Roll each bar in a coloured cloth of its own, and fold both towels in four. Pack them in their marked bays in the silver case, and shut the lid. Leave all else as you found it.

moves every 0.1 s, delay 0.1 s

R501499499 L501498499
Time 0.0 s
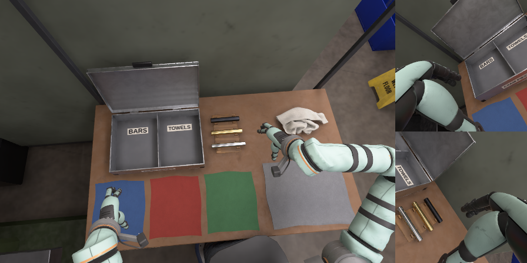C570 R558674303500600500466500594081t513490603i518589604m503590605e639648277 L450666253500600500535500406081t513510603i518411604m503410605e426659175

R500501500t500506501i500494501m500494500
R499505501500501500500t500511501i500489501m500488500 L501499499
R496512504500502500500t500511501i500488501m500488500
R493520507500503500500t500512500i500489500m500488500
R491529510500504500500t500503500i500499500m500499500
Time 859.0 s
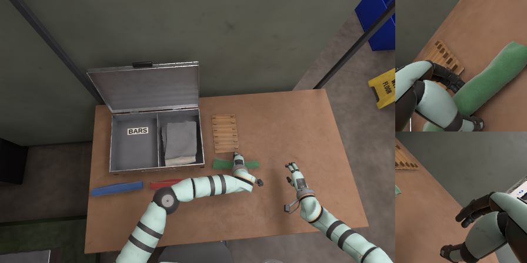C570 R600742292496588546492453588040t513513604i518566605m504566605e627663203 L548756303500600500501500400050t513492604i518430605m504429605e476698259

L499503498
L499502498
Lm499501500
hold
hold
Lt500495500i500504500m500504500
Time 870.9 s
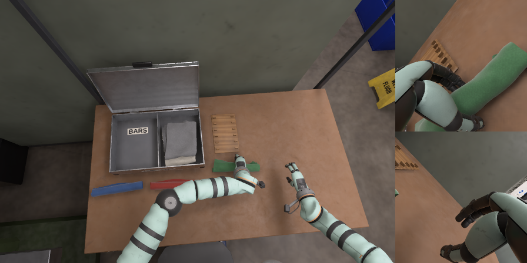C570 R600742292496588546492453588040t513513604i518566605m504566605e627663203 L550757301500600500502500400046t513491605i518431605m503432605e478698258

Lt500488500i500512500m500512500
Lt500489499i500513499m500511500
Lt500487499i500506500m500505500
Lt500487499i500506500m500505500
Lt500494498i500503499m500503499
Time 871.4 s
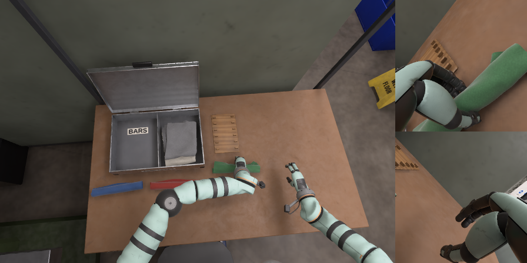C570 R600742292496588546492453588040t513513604i518566605m504566605e627663203 L550757301500600499501499400025t513483605i518445605m503446605e478698258

Lt501482495i499512496m501508497
Lt503473490i499518493m501512496
Lt503469489i499519493m501512496
hold
Lm500508497
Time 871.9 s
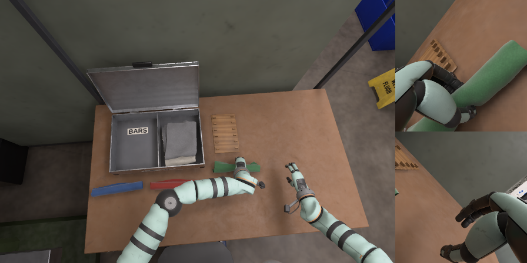C570 R600742292496588546492453588040t513513604i518566605m504566605e627663203 L550757301500600499501499400008t513474603i518452604m504453604e478698258

Lt503477491
Lt503479492i498513495m500507497
L499501501t502480493
Lt502483495i498511497m500506498
Lt502486496i499509497m500504498
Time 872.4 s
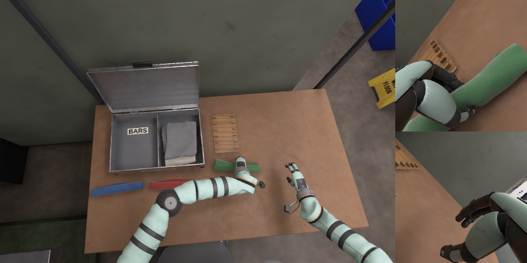C570 R600742292496588546492453588040t513513604i518566605m504566605e627663203 L550757301500600500501500400008t512474603i518453604m504454604e478698258

Lt502489497i499507498m500504499
Lt501491498i500505498m500503499
Lt501494499i500503499m500502500
Lt501495500i500502500m500501500
Lt501496500
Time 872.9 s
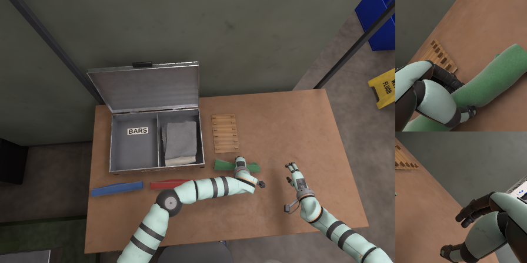C570 R600742292496588546492453588040t513513604i518566605m504566605e627663203 L550757301500600500501500400009t512475604i518453604m503454605e478698258

Lt501496500i499502500
Lt500497500
Lt500498500m500501500
Li500501500
Lt500499500
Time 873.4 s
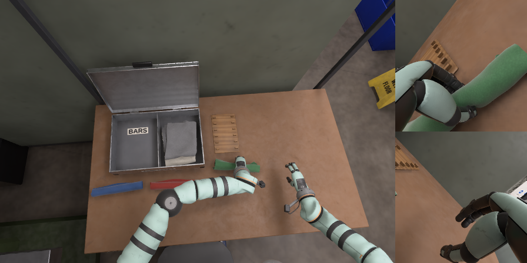C570 R600742292496588546492453588040t513513604i518566605m504566605e627663203 L550757301500600500501500400010t512475604i518452605m503453605e478698258

hold
hold
hold
L499501499
L499500499
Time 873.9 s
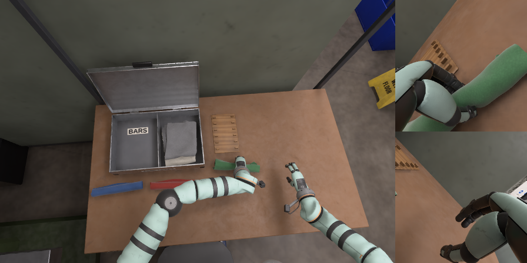C570 R600742292496588546492453588040t513513604i518566605m504566605e627663203 L550757301500600500501500400010t512476604i518452605m503454605e478698258

L499498498
L498495498
L498491499
L499488499
L499488498
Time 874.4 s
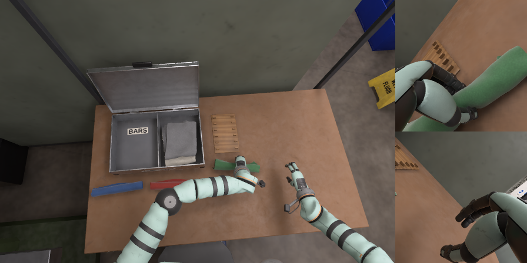C570 R600742292496589546492453588040t513513604i518566605m504566605e627663203 L550756301500600500501500400014t512478605i518451606m503453606e478698258

L499488498e502492499
L499491498e502493499
Le502497499
L499496499
hold
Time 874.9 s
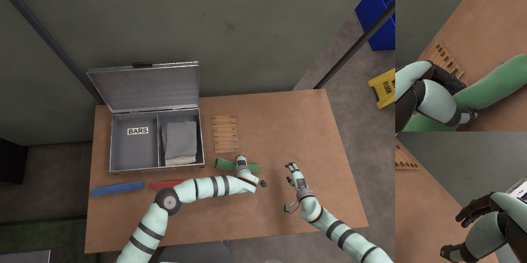C570 R600742292496588546492453588040t513513604i518566605m504566605e627663203 L550752301500600500501500400015t512479605i518450606m503453606e478694258

hold
hold
hold
hold
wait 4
L498498498
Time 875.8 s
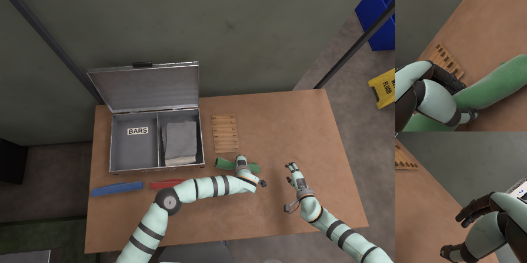C570 R600742292496588546492453588040t513513604i518566605m504566605e627663203 L550752301500600500501500400015t512479605i518450606m503453606e478694258

L498499498
L499502499
L499504499
L499505499
L499504499
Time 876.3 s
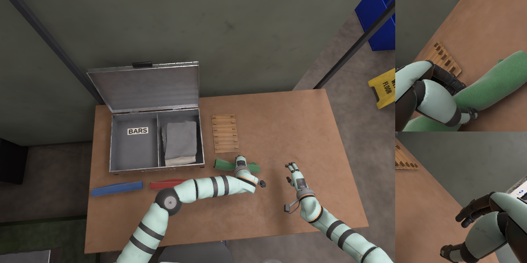C570 R600742292496588546492453588040t513513604i518566605m504566605e627663203 L550755301500600500501500400015t512479605i518450606m503452606e478695258

L499503498
L498501498
hold
hold
hold
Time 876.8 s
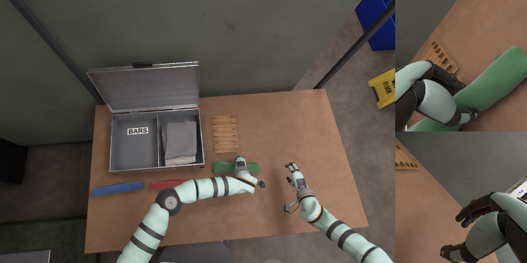C570 R600742292496588546492453588040t513513604i518566605m504566605e627663203 L550757301500600500501500400015t512479605i518450606m503452606e478697258

L499499499
Lt501499500i500498500m500497500
Lt501506500i500488500m500488500
Lt501511500i500485500m500484500
Lt500511499i500483499m500481499
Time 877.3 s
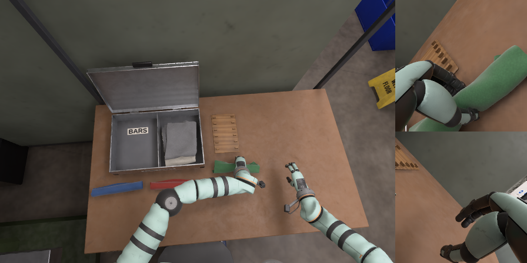C570 R600742292496588546492453588040t513513604i518566605m504566605e627663203 L550757301500600500501500400023t513481605i518445606m503446606e479697258

Lt500508499i499485499m500485499
Lt500503500m500488499
L499498499t500501500i500498500m500494499
Lm500501500
Li500503500
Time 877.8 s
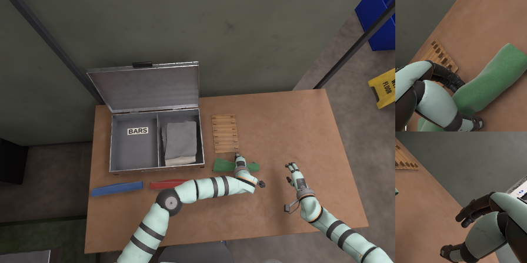C570 R600742292496588546492453588040t513513604i518566605m504566605e627663203 L550757301500600500501500400050t513490605i517429605m503427605e479697258

L498498499m500504501
Li500501500
L499498499
hold
L499498499
